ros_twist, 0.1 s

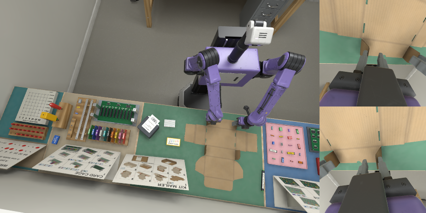R 398 -67 80, 1 19 -98, -6 -98 -19, 32. L 413 101 81, -1 -19 -98, -7 -98 19, 32. Base. Camera 660 -410 1243, -29 -3 -96, -6 100 -2

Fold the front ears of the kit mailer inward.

right_twist: {linear: {x: 0.091, y: -0.209, z: 0.031}, angular: {x: -0.16, y: 0.02, z: -0.04}}
right_gripper: {position: 0.032}
left_twist: {linear: {x: 0.115, y: 0.194, z: 0.037}, angular: {x: 0.15, y: -0.04, z: -0.01}}
left_gripper: {position: 0.032}
cmd_vel: {linear: {x: 0.000, y: 0.000}, angular: {z: 0.00}}
